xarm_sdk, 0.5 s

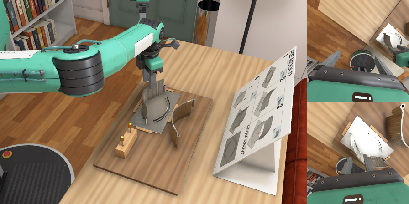R 641 24 910, 0 0 -100, 42 -91 0, 36. L 621 230 1049, 0 0 -100, 0 -100 0, 110. Camera 586 -865 1637, 6 73 -68, 100 -6 3
right.set_servo_cartesian([640.7, 24.3, 910.3, 179.9, -0.2, 24.5])
right.set_gripper_position(279)
left.set_servo_cartesian([621.1, 230.3, 1048.7, 180.0, -0.1, 0.1])
left.set_gripper_position(850)

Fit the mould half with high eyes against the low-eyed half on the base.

right.set_servo_cartesian([650.9, 6.4, 950.4, 180.3, -0.5, -12.7])
